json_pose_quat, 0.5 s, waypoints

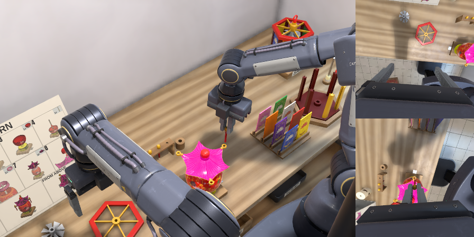R 402 -101 243, 1 0 -100, -97 -26 -1, 11. L 377 321 341, 0 0 -100, 0 -100 0, 110. Base. Camera -161 541 1160, 54 -44 -72, -64 -77 -1
{"right": {"position": [0.402, -0.101, 0.243], "rotation": [0.001, -0.793, 0.610, -0.003], "gripper": 0.011}, "left": {"position": [0.377, 0.321, 0.341], "rotation": [0.000, -1.000, 0.000, 0.001], "gripper": 0.110}, "base": [0.000, 0.000, 0.000]}

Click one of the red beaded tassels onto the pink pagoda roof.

{"right": {"position": [0.403, -0.100, 0.215], "rotation": [0.001, -0.792, 0.610, -0.009], "gripper": 0.000}}
